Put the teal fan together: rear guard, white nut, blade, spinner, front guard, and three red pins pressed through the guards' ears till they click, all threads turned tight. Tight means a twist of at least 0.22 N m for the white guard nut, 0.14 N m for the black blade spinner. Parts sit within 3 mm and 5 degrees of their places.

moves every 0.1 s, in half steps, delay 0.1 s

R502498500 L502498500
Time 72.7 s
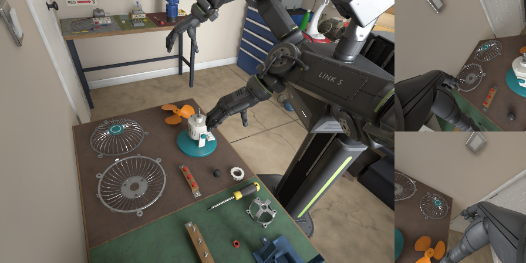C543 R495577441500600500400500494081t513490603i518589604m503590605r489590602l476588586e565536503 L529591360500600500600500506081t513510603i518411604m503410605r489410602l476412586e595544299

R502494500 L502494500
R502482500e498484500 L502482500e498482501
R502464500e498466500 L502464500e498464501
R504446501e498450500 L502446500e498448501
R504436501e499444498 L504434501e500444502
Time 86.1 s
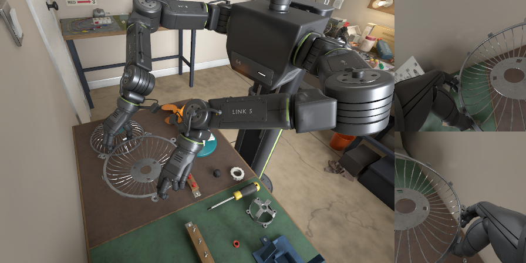C543 R452618366500600500430500429042t507514604i517573605m505563604r492533550l482533545e464552454 L494618332499600500554501584058t507495605i518421605m505427605r492467554l482467549e575548330

R509430605500504498500t505502500i503493500m500501500l500501500 L488428604500510500500t506496501i502505501m500498500r500500498l501500498e464438530
R508450617500506498500t505501500m500501500r499501501l500501501 L486446616500510500500t506501500i502504500m500496500r500500498e451432541
R508466624500506498500r499500502l500500502 L486464622500510500500t507501500i503503500m500496500r500500498l500500498e440434551
R509478628500506498500r500500502l500499502 L488476625500510498500t507502500i503502500m500497500r500499498e434438560
R509484630500508498500t505491501i503506501m500514501r500500502l500499502 L488484625500512498500t507502501m500497500r500499499l500499499e433446564
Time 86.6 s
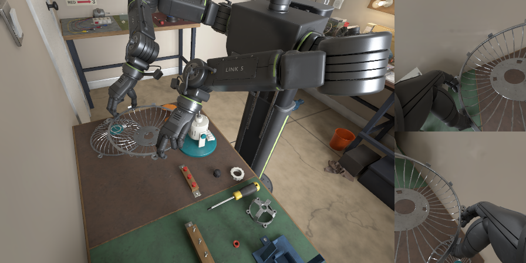C543 R452606389500600500426500433044t507511604i517572605m505564605r491534551l482534546e459543476 L492606353499600499559501581058t506495604i517422605m505425605r492467551l482467546e569535336

R509488630500508498500 L487486627502512500500r500499501l500499500e433446572
R509490630502506500500m500511500r500500501l500500501 L489490627502510500500t507502501l500500501e433452578
R509490628502506500500t506496500r500500501 L491490626500508500500i502500500m500499500r500500502l500500502e436464577
R507492619502506499500l501500501 L491490617500508500500r500500502e441480570
R507492603t506502501i502498500m500498500 L493490603e450486562
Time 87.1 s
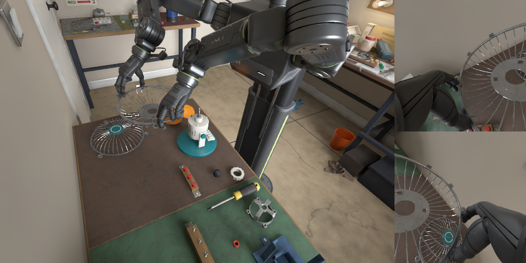C543 R452604417500600500422500438063t506503604i518578606m505578605r492534553l482533548e462544504 L489604379500600499564501577062t506497604i518422605m505423605r492466552l482466547e555524350

R506494574r500500499l500500499 L495492577502504500500t507501500l500500501e464484553
R508496541t506501501m500499500 L499496545r500500501
R509496515500500500500i502499500
Rt506499500m500501500 Lr500500501
Rl501500501 Ll501501501
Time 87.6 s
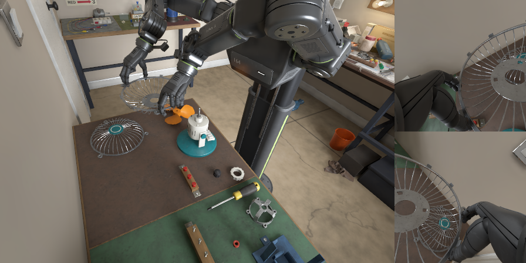C543 R453603430501600500421500439062t506503605i518578606m505576605r492534552l482533547e467549520 L489603391500600499566501575063t506498604i518422605m505423605r492466553l482466548e548521360

Rm500501500r500500501
hold
R507498498t506499501 B497506495
B493517486
Ri502500500l500500501 B488530475
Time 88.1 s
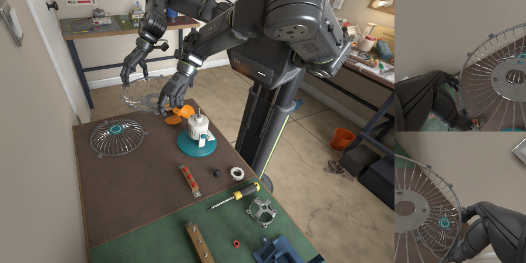C543 R453604431501600500420501440063t506502604i518578605m505577605r492534553l482533548e468549520 L489603392500600499567500574063t506498604i518422605m505423605r492466554l482467549e549521360

Rr500500501 B485542467
Rt506503501i502498500m500499500 B481551460
Rt506508501i502495501m500496500r500500498l500500498 B479557455
Rt506509501 B478560451
R502500499500500500500t506506501m500498500 B478560451
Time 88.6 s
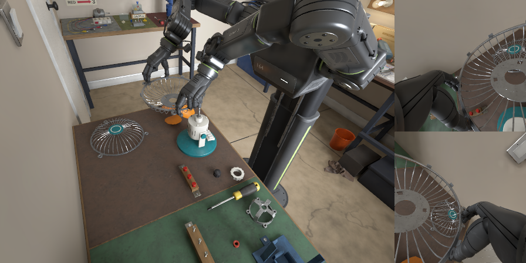C543 R475603434500600500413500451059t506505605i518578606m505575605r492534553l482533548e498548521 L505603390500600500576501565063t506498604i517422605m505423605r492466554l482467549e558521351

Rt506502500i502497500m500501500r500500498l501501498 B479558453
Rt506500500i502497500m500502500r500500498 B481553457
Rt506499500i502498500m500502500r500501499l500501499 B483545463
Rt506499500m500502500 B486535471
Rt506499501i502499500r500500501l500500501 B491524481
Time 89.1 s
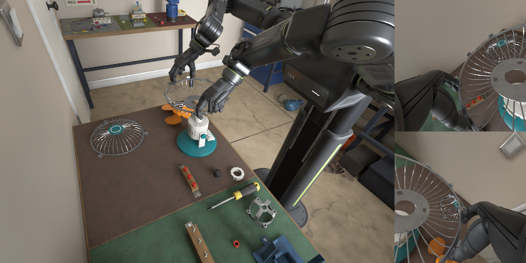C543 R498603434500600500406500466060t506504604i518578605m505576605r492534550l482534545e536549517 L521603387500600500586500552063t506498604i517422605m505423605r492466554l482467549e567521340

Rt506498501r500500502l500499502 B496511491
Rm500501500
Rr500500502 L496498509
Rl500500501
hold
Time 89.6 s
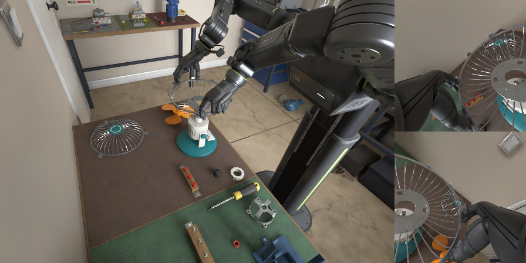C543 R500604435501600500405501468063t506502604i518578605m505577605r492534553l482533547e544549515 L522603387500600500587500549063t506498604i517422605m505423605r492466554l482467549e569521337

Rt507501500
hold
hold
hold
Rt506499501
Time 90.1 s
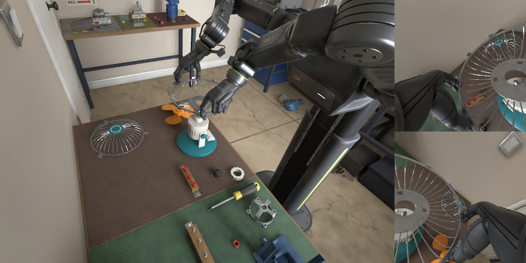C543 R501603435501600500405500468062t506503604i518578605m505577605r492534553l482533548e544549515 L522603386500600500587500549063t506498604i517422605m505423605r492466554l482467549e569521337

hold
hold
hold
R506516493 L500518500
R504536493502500500500t506499500 L498540500502502500500
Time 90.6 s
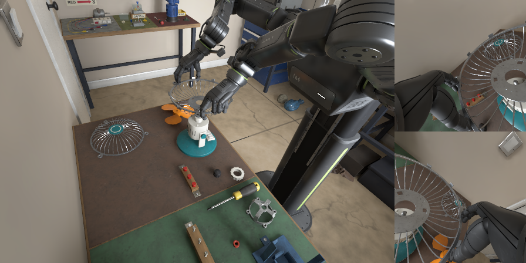C543 R501604435500600500405500468063t506503604i518578605m505577605r492534553l482533548e544549515 L522603386500600500587500549063t506498604i517422605m505423605r492466554l482467549e569521337

R504554491r500500501l501500501 L498558500
R504560493 L498564500502502500500
R506558493 L500560500
R507552496 L501552502e480534514
R507540496t506499501 L503540503e486522513
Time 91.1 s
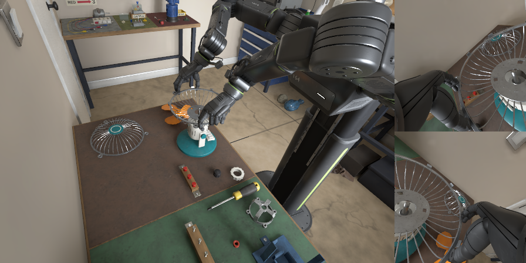C543 R501615434501600501405501469063t506502604i518578605m505577605r492534554l482533549e542551513 L522615386500600501587500549063t506498604i517422605m505423605r492466554l482467549e565528338

R507530496 L503528503
R506522493 L501522502
R506518493 L501518502
R506518493 L501518502
R505518495 L501518502
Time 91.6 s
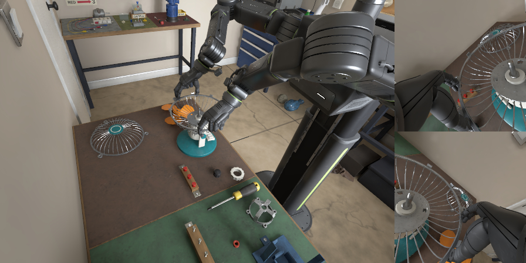C543 R501621434500600501405501469064t507502604i518578605m505577605r492534554l483533549e540554512 L522622386500600500587500549063t506498604i517422605m505423605r492466554l482467549e563532340

R505512495 L501512504
hold
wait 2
R503498495 L503498503500498500500
R501498494500498500500
R498498500 L505498497
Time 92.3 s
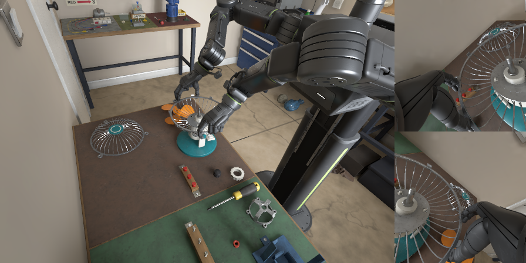C543 R501624434500600501405501469064t507502604i518578605m505577605r492534554l483533549e540555512 L522624386499600501587500549063t506498604i517422605m505423605r492466554l482467549e562534340

R498498508 L509500490502498500500
R496498516500498502500 L510500484
R496492517t504505500i501497500m500497500 L511494480
R496468516t502515500i500492501m500493500r500500499l500500499 L508468483t502502500i501499500m500499500r500500502l500500501
R500440506500500500500t502526497i499487500m500487498r500500498l500500498 L508438483e525454482
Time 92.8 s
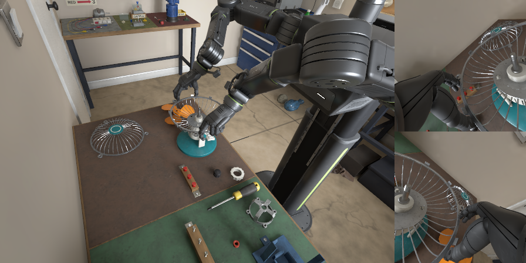C543 R500623437500600501406500467062t512502605i520577605m505577605r492534554l483533549e542555514 L523624384499600501587500550064t512499604i519422605m505423605r492466554l482467549e563534338

R516418483t500495500i500502500m500502500r500500501l500500501 L513406472m500499500e543434467
R533418459t500487500 L522392452e561426447
R550458424 L534414414498502500500e576440418
R558508399502498500500r500499501 L546446382498504500500e588462394
R567548381500492500500 L551476360500516500500e606488372
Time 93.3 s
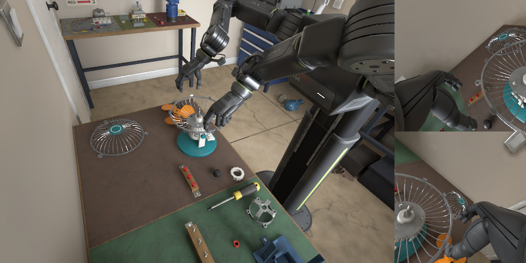C543 R503610432500600501405500467059t512504605i520576606m505576605r492534555l482533550e541550512 L526607376499600501587500550066t513500604i520421605m505422605r492466556l482467550e573521329

R572562376500486500500 L555488355500526500500e627528346
R583564381498482500500 L553492354500538500500e652576330
R592562387498478500500 L551492354498546500500e677616336
R601562393498476500500 L555492353498550500500e699636364
R604564398498474500500e461530352 L561494352498552500500e711634404
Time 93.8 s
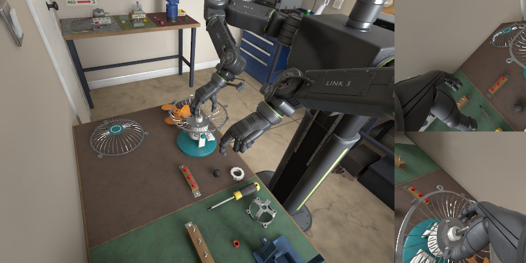C543 R519622407500600501409500459062t512502605i520576606m505576605r492533555l482533550e524552486 L537603346499600502595500531066t513500604i520421605m505422605r492466556l482467550e601529296

R600564397498474500500e475530345 L563494353498552501500e703620445
R594564396498474500500 L561492354498552501500
R591564391498478500500t510497501e502530336 L559492356498550501500
R584564393498480500500t510500500e515538349 L556492359498546501500
R571558404500484500500t508500500i500496500e522534371 L545494377498536501500
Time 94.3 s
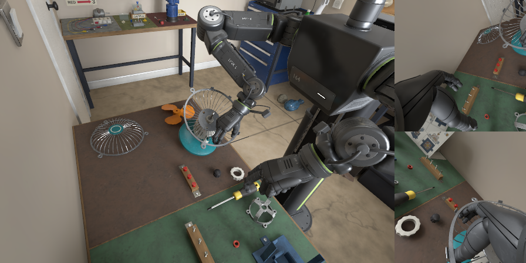C543 R539635384499600500418500443064t509501604i520580605m504576605r492533555l482533550e519559454 L549601315500600501600500493066t513500604i520421605m505422605r492466556l482467550e642554284

R558544426500486500500i501496500m501501500 L537494402498526500500
R536526455t503501500i501496500m501501500 L522494444498516500500
R516512483i501495501 L512496476
Rt500502501m500502500
Rt499502501
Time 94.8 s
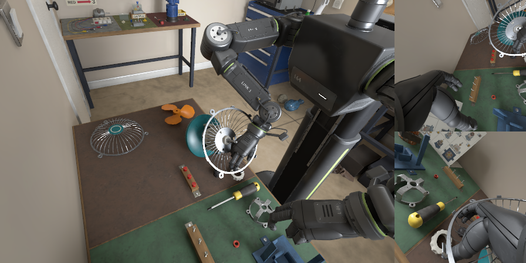C543 R550644369499600501424500435063t516501604i520578605m506576605r492533555l482533550e523566434 L556601295499600501597501475066t513500604i520421605m505422605r492466556l482467550e653560286

Ri499495500
Rt499503500i499494500
Rt499503500m499502499
Rt499503500i499493500
R499498504 L500498506
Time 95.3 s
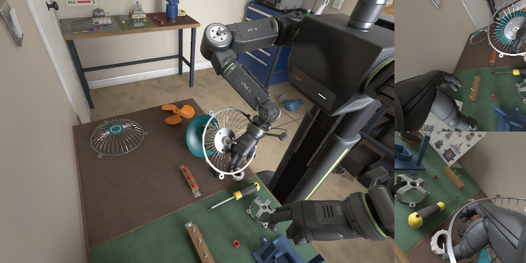C543 R550644369499600500424500435064t514501604i520578605m506576605r492533555l482533550e523566435 L556601295500600501597501475066t513500604i520421605m505422605r492466556l482467550e653560286

Rt500503500m499502500
Ri500493501
R501500504m498502500
Ri500492501
hold
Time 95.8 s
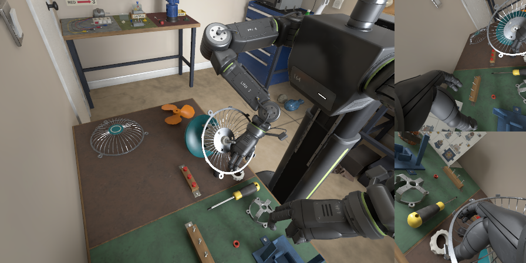C543 R550644369499600500424500435063t512502604i520578605m506577605r492533555l482533550e523566435 L556601296500600501597500475066t513500604i520421605m505422605r492466556l482467550e652560286

hold
Rt502503501i500492501m499502500
R501512502
R501536504499500498500i500491500
R502558507e507542498
R502572509e509550496
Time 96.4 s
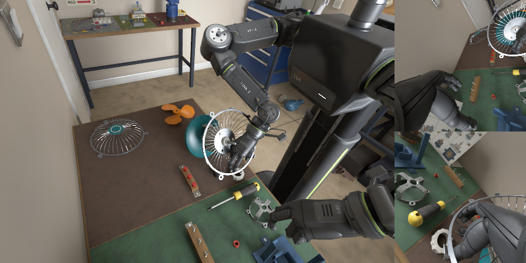C543 R550646369500600500424500435064t512501604i520578605m505577605r492533555l482533550e523567435 L556601296500600501597501475066t513500604i520421605m505422605r492466556l482467550e652560286

R502566507498502500500l499499501
R498562508t511506502m500501501
R488552507t513507503i501496501m499499501l499500501e506544508
R483542510t515511503i500496500m498496500r500501498l499500499e504534509
R481534512t516515503i500494500m498494500r500500497l499500498e504530509
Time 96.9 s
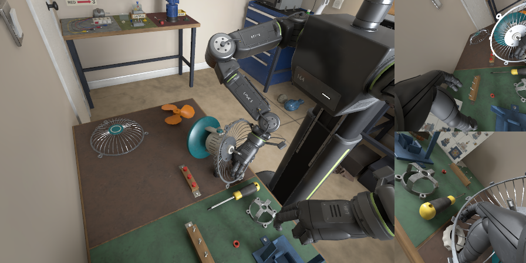C543 R553655369496600499426497433063t496499601i519574605m507576605r492533555l483533550e524574434 L559600295499600501597501475066t513500604i520421605m505422605r492466556l482467550e652559286

Rl499500498
R483522512i501495500r499500497l499500498 L485498519499502498500
R485512511l499500498 L479498544499508498500
R485490509 L469498577499516498500
R488462507r500500498l499500498e492472506 L459496607500526500500
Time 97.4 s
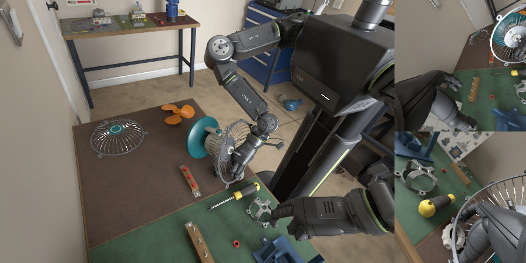C543 R552656370496600499426496432062t494500601i519574605m508575604r492533552l483533546e524576435 L557600298500600500596500473066t513500604i520421605m505422605r492466556l482467550e651559285

R491424504e487444509 L456494627500534500500
R498384501t511512502r500500498l500500498e487420511 L460494636500540500500
R504350501t501512501i500492500r500501498l500501499 L466494638502542500500
R503336505t503509501l500501499e500346508 L469492634502540500500e398448505
R490338516i500499500e510326525 L468494622502534500500e399450510
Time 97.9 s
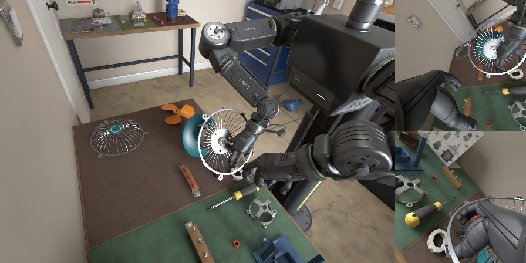C543 R549639371500600500424500436053t510505605i520570605m506572605r492533549l483534544e521564438 L547600323501600499587499451066t513500604i520421605m505422605r492466556l482467550e635551284

R470346538r499501499e507350570 L472496602500524500500
R448374561500492500500t499508500l500501499e502402624 L480498573500516502500
R427410579500474500500t496507499e503444663 L489498543
R422448584500448500500r500501499e513468680
R431478578502420500500 L500498506502500500500
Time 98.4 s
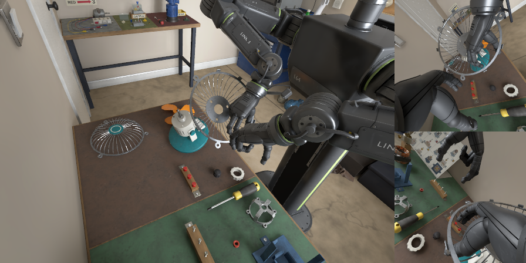C543 R542609379500600499427500432052t513506605i520569605m505573605r491534547l482535543e522537455 L542599342500600499577499436066t513500604i520421605m505422605r492466556l482467550e619543286

R449494566502406500500r500501500
R460498552500404502500r500501500
R463498540498412501500
R463498534497414503500t498508500e509532554
R463498534497414503500e497574547
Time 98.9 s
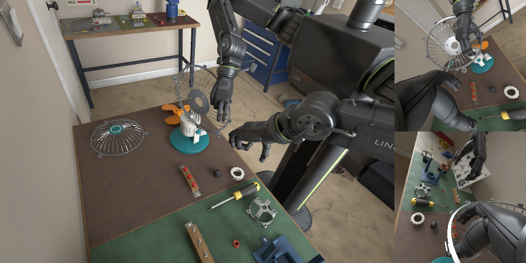C543 R530607392501600501481501402052t512506605i520569605m505573605r492536547l482535543e527534484 L542599343500600500577500436066t513500604i520421605m505422605r492466556l482467550e619543286

R466500539498408501500t497508500
R464500545498398500500m501497500
R462500546498390500500
R459500548498386500500e478546464
R457500549498388500500t498507499e477528451
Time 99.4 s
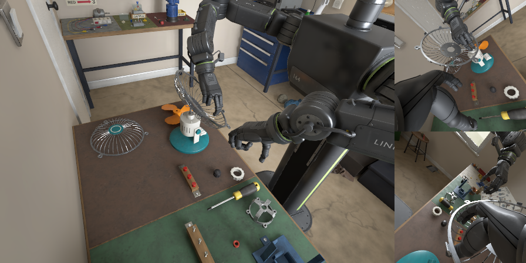C543 R521607401500600501548500412052t511506605i520569605m506574605r492536547l482535543e526549490 L541599343500600500577500436066t513500604i520421605m505422605r492466556l482467550e619543286

R456502553500394500500e479500443
R461502548500414500500e485470445
R473500533500446502500e492462459
hold
R499498506501492502500
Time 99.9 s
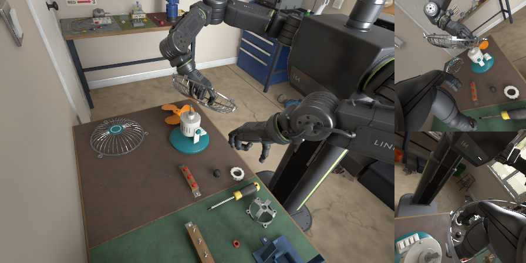C543 R512608410501600499593498463053t510506605i520569605m507573605r492536547l482535543e523549481 L541599343500600500577500436066t513500604i520421605m505422605r492466556l482467550e619543286

hold
hold
Rt499508500
hold
hold
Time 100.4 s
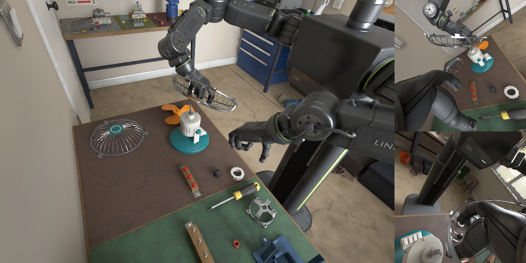C543 R512608411500600500594500466053t510506605i520569605m507573605r492536547l482535543e522548480 L542599343500600500577500436066t513500604i520421605m505422605r492466556l482467550e619543286

R504498501 L502500499
hold
Rt499507500
R502498500
hold
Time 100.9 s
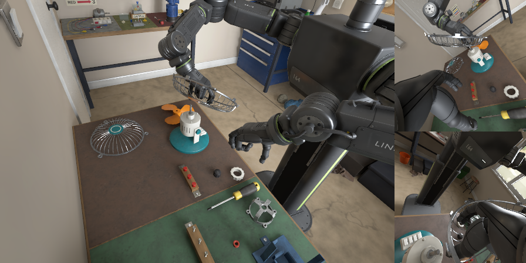C543 R512608411500600500594500466053t511506605i520569605m507573605r492536547l482535543e522548480 L542599343500600500577500436066t513500604i520421605m505422605r492466556l482467550e619543286

hold
B502502501
B510508506
B522518514
B534527521
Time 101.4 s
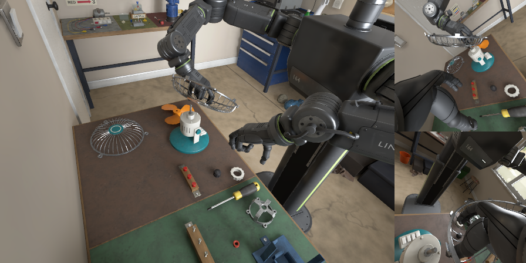C543 R511608408500600499594500467053t511506605i520569605m507573605r492536547l482535543e521548477 L541598340500600499578500437066t513500604i520421605m505422605r492466556l482467550e619543284

B540533525
B541533526
B536529523
B527521517
B513511509
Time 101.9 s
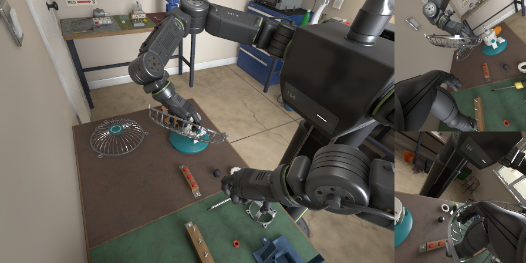C543 R498608373501600500597500475053t511506605i520569605m507573605r492536547l482535543e504548446 L534600308501600501583500444066t513500604i520421605m505422605r492466556l482467550e618543262

hold
hold
hold
hold
hold
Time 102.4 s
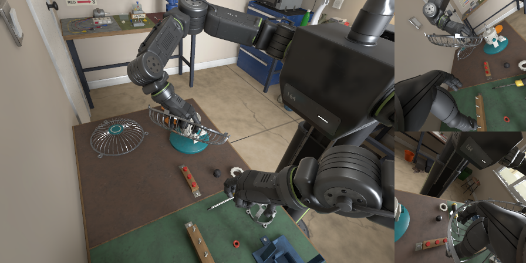C543 R499608372500600499597500476053t511506605i520569605m507573605r492536547l482535543e501547441 L535599308500600500583500445066t513500604i520421605m505422605r492466556l482467550e618543258

hold
hold
hold
hold
hold
